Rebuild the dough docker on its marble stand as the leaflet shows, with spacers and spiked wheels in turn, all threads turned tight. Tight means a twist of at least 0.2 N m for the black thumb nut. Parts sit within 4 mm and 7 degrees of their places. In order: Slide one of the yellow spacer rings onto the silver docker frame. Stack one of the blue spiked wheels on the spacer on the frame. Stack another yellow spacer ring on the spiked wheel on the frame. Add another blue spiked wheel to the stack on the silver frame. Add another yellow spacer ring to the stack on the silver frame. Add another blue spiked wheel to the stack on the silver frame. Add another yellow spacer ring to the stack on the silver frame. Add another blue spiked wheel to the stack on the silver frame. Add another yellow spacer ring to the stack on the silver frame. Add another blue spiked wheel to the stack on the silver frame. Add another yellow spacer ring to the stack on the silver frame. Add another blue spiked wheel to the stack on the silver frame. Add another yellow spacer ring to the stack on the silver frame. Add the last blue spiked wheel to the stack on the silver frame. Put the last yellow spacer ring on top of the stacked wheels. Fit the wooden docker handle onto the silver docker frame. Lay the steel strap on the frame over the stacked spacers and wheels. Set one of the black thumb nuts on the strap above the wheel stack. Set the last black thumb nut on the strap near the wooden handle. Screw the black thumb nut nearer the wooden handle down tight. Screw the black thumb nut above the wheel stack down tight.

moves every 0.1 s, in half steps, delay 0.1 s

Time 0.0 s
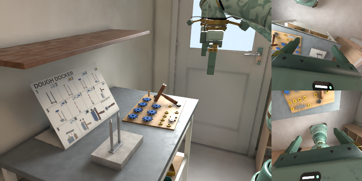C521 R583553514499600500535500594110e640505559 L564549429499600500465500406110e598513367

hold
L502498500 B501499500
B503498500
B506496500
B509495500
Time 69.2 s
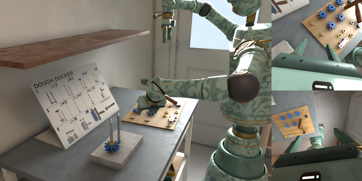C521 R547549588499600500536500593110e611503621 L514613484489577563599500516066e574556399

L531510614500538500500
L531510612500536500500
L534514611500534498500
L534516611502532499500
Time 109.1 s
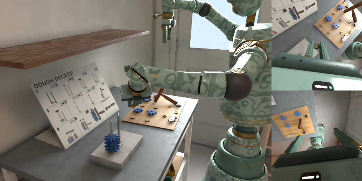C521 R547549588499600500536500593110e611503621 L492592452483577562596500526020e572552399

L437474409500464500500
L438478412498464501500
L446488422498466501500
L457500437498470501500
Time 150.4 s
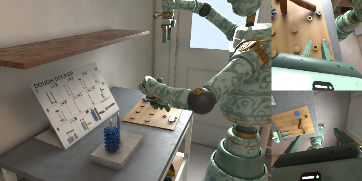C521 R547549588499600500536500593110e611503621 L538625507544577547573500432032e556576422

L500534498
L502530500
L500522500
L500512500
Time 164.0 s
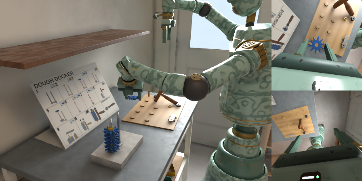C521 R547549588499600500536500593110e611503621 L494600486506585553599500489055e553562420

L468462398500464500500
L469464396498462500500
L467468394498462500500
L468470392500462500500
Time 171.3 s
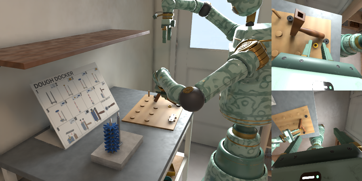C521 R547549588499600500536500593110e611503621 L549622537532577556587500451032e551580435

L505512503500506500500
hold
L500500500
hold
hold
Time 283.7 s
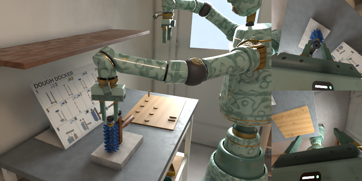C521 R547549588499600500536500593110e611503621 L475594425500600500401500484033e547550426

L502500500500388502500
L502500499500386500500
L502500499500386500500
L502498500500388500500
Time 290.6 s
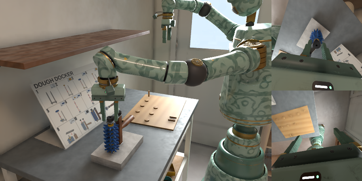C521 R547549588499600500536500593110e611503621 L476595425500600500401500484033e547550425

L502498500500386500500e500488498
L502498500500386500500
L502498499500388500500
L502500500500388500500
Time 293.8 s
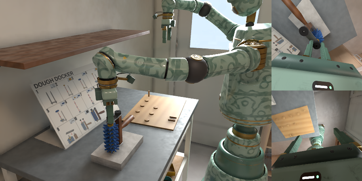C521 R547549588499600500536500593110e611503621 L476595425500600500491500400025e548548424

L500498500500612500500
L500498500500614500500
L502498500500614500500
L502498500500614500500
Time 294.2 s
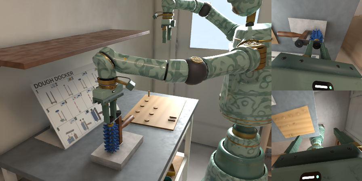C521 R547549588499600500536500593110e611503621 L475595425500600500428500431025e548550425

L502498500500614500500
L500498500500614500500e498498501
L500498500500612500500
L500498500500614500500
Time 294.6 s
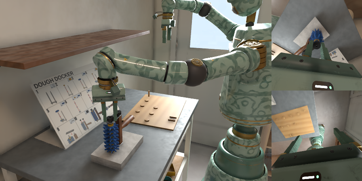C521 R547549588499600500536500593110e611503621 L475595425500600500400500505025e547550425

L502498500500614500500
L502498500500612500500
L502498500500612500500
L502498500500614500500
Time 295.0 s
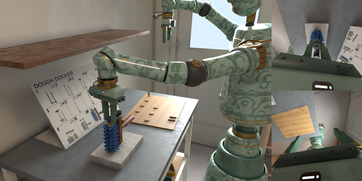C521 R547549588499600500536500593110e611503621 L475595425500600500443500582025e547552426

L500498500500614500500
L500498500500612500500
L502498500500612500500
L502496500500588500500
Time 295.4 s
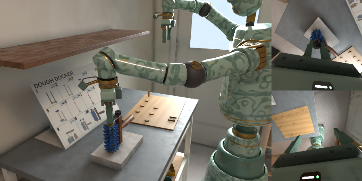C521 R547549588499600500536500593110e611503621 L475595425500600500511500599025e547553426

L500496500500546500500
hold
L502496500
hold
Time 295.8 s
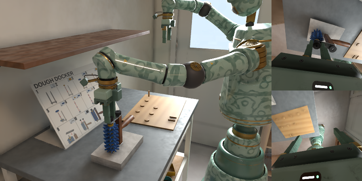C521 R547549588499600500536500593110e611503621 L475595425500600500540500591025e547554427

hold
L500496500500500500510
L500496500500500500508
L502498500
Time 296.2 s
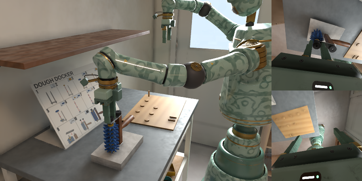C521 R547549588499600500536500593110e611503621 L475595425500600500540500591033e547553427

hold
L502500499500476500500
L500500500500432500500e503490497
L500498500500400502500
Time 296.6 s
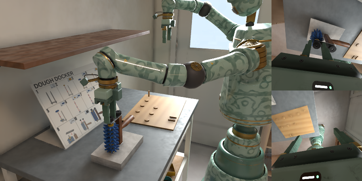C521 R547549588499600500536500593110e611503621 L476595425500600500529500596033e547553427

L502498500498388501500
L502500500500386500500
L500500498500386500500
L500498500500388500500
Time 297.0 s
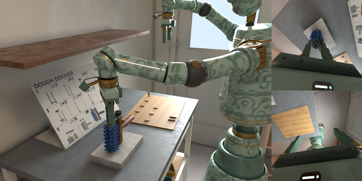C521 R547549588499600500536500593110e611503621 L475595425500600500442500582033e547552426

L502498500500388502500
L502498500500388502500
L502498499500388500500
L502498500500386500500
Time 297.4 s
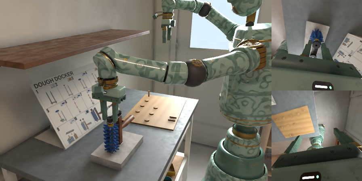C521 R547549588499600500536500593110e611503621 L475595425500600500401500515033e547551425

L502500500500386500500
L502500500500386500500
L500498500500386500500e502488500
L500498500500388500500
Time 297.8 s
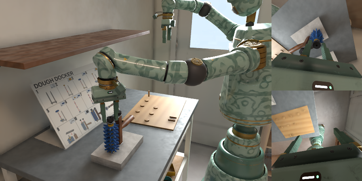C521 R547549588499600500536500593110e611503621 L475595425500600500422500438033e547550425

L502498500500388500500
L502500500500388500500
L502498500500388502500
L502498499500386502500
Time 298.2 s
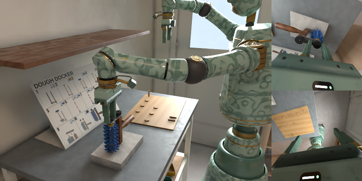C521 R547549588499600500536500593110e611503621 L475595425500600500481500402033e548548425

L502498499500386500500
L500500500500388500500
L500500502500388500500
L502498500500386500500
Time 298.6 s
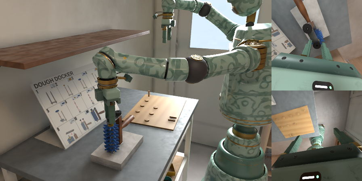C521 R547549588499600500536500593110e611503621 L475595425500600500559500419033e548548425

L502498499500386502500e504488493
L502498499500388502500
L502500500500388500500
L502500500500412500500
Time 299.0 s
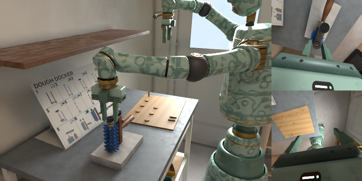C521 R547549588499600500536500593110e611503621 L476595425500600500600500498033e548546424

L500498500500454500500
hold
hold
L502500500500502500486
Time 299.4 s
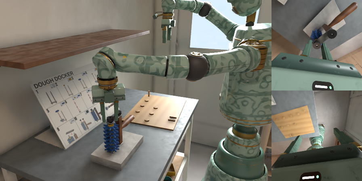C521 R547549588499600500536500593110e611503621 L475595425500600500598500518033e548546424

hold
hold
L500500500500500500500
L500500500500524500493
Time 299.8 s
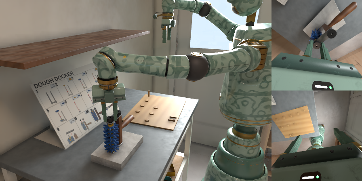C521 R547549588499600500536500593110e611503621 L475595425500600500599500516025e548546424

L500500500500568500504
L500500500500600500500
L502500500500612500500
L500500500500612500500
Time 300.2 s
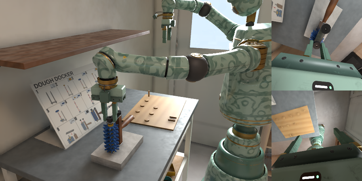C521 R547549588499600500536500593110e611503621 L476595425500600500586500449025e548547424

L500500500500614500500
L500500500500612500500
L500500500502612499500
L500500500502614499500
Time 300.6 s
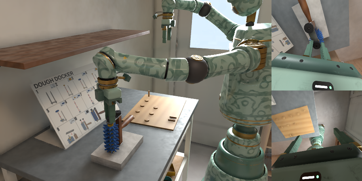C521 R547549588499600500536500593110e611503621 L475595425501600500522500402025e548548425

L500498500500614500500e502500499
L502498500500614500500
L502498500500612500500
L502498500500612500500
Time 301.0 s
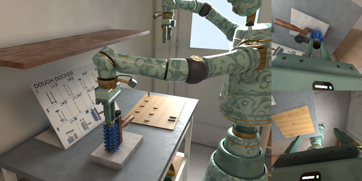C521 R547549588499600500536500593110e611503621 L476595425500600500444500417025e548549425

L500498500500614500500
L500500500500614500500
L500498500500612500500
L502498500500612500500
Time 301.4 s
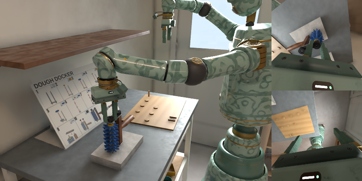C521 R547549588499600500536500593110e611503621 L475595425500600500401500484025e547550425

L502498500500614500500
L502498500500614500500
L500498500500612500500e500500502
L500498500500614500500
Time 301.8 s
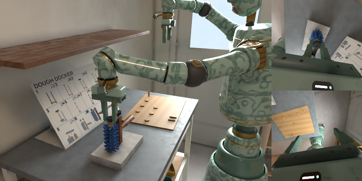C521 R547549588499600500536500593110e611503621 L475595425500600500415500553025e547552426

L500498500500614500500
L502498500500614500500
L502498500500612500500
L502498500500612500500
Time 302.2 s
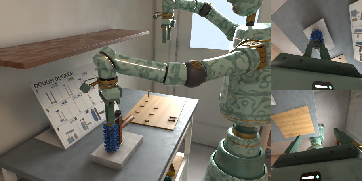C521 R547549588499600500536500593110e611503621 L475595425500600500491500600025e547553426

L502498500500614500500
L500498500500590500500
L500498500500546500500
hold
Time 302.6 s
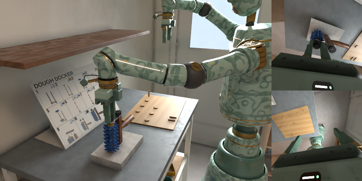C521 R547549588499600500536500593110e611503621 L475595425500600500540500592025e547554427

hold
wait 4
L502496500
hold
hold
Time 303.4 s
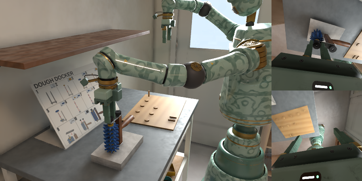C521 R547549588499600500536500593110e611503621 L475595425500600500541500591025e547554427

L500496500500500500510
L500496500500500500508
L502498500500492500500
L502500500500454500500
